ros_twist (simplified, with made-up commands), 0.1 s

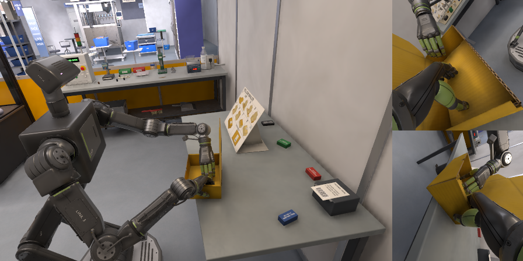R 544 -119 813, 53 3 -85, 16 98 13, 5, tips 16 49 123, 22 69 125, 4 70 124, -12 71 121, -27 74 109. L 567 57 796, 11 -2 -99, 20 98 0, 81, tips 14 1 124, 20 -97 124, 4 -94 125, -12 -95 122, -27 -92 108. Base. Camera 453 -844 1530, 8 88 -47, 99 -13 -8

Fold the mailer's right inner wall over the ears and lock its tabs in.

right_twist: {linear: {x: 0.013, y: -0.003, z: -0.014}, angular: {x: -0.56, y: -0.33, z: -0.09}}
right_gripper: {position: 0.000}
right_thumb: {thumb_x: 0.000, thumb_y: 0.000, thumb_z: 0.000}
right_index: {index_x: 0.000, index_y: 0.000, index_z: 0.000}
right_middle: {middle_x: 0.000, middle_y: 0.000, middle_z: 0.000}
right_ring: {ring_x: 0.000, ring_y: 0.000, ring_z: 0.000}
right_little: {little_x: -0.015, little_y: 0.001, little_z: 0.001}
left_twist: {linear: {x: -0.003, y: 0.000, z: 0.002}, angular: {x: 0.00, y: 0.00, z: 0.00}}
left_gripper: {position: 0.079}
left_thumb: {thumb_x: 0.000, thumb_y: 0.000, thumb_z: 0.000}
left_index: {index_x: 0.000, index_y: 0.000, index_z: 0.000}
left_middle: {middle_x: 0.000, middle_y: 0.000, middle_z: 0.000}
left_ring: {ring_x: 0.000, ring_y: 0.000, ring_z: 0.000}
left_little: {little_x: 0.000, little_y: 0.000, little_z: 0.000}
cmd_vel: {linear: {x: 0.000, y: 0.000}, angular: {z: 0.00}}
